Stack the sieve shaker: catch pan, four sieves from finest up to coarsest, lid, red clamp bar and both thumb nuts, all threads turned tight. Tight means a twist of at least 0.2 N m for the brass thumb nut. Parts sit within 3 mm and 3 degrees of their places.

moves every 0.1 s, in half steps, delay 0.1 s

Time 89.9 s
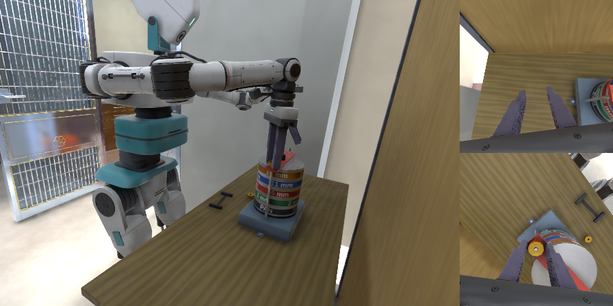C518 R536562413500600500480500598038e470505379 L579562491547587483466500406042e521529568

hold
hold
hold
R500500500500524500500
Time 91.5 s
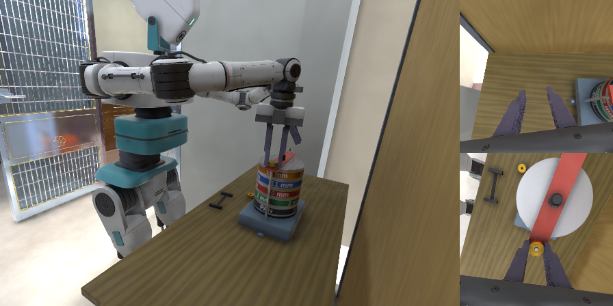C518 R536562413500600500593500463028e470505379 L578562491547587483466500406042e521529568

R500500502500606500500
R500500502500608500500
R500500502500608500500
R500500502500606500500
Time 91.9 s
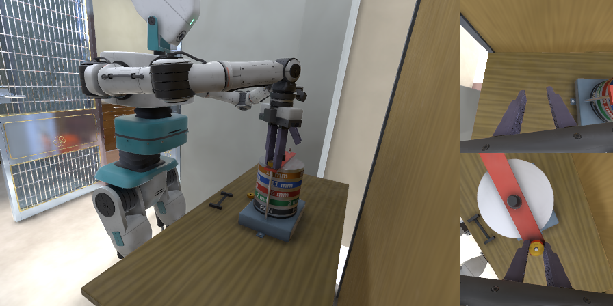C518 R536562413500600500537500407028e470505379 L579562491547587483466500406042e521529568

R500500502500606500500
R500502502500608500500
R500502500500608500500
R500502500500606500500
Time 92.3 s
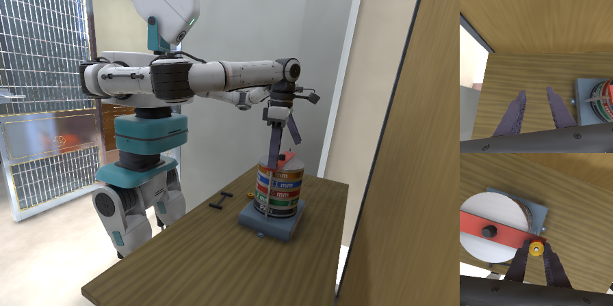C518 R536562413500600500459500409028e470505379 L579562491547587483466500406042e521529568

R500502500500606500500
R500502500500608500500
R500502500500608500500
R500502500500606500500e500494500
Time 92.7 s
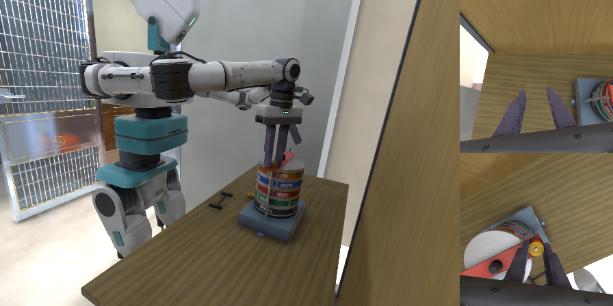C518 R536562413500600500406500467028e470505379 L579562491547587483466500406042e521529568

R500502500500606500500
R500502500500608500500
R500502500500608500500
R500502500500582500500
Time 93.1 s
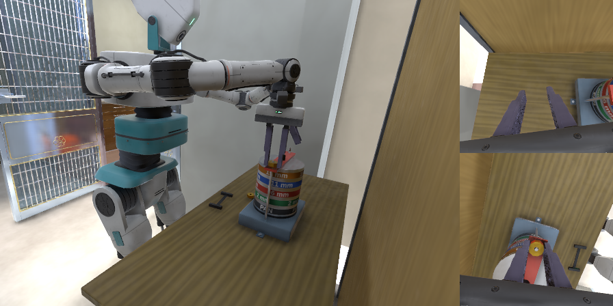C518 R536562413500600500411500545028e470505379 L579562491547587483466500406042e521529568

R500502500500540500500
hold
hold
R500502500500498500510 L491508497498498502500
